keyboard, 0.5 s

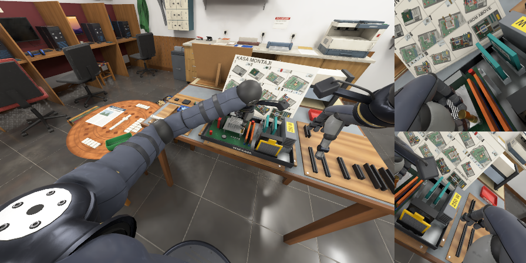R 332 266 255, 0 100 0, 44 0 90, 96, tips 15 -12 123, 21 106 124, 4 106 125, -13 107 122, -28 104 102. L 207 372 447, 0 100 0, -42 1 -91, 3, tips 12 -34 125, 18 -58 125, 6 -45 70, -10 -41 62, -22 -41 56. Base. Camera 1262, 0 68 73, 100 0 0

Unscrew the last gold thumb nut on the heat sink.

L> z7 thumb -4 18 4 index -3 -18 4
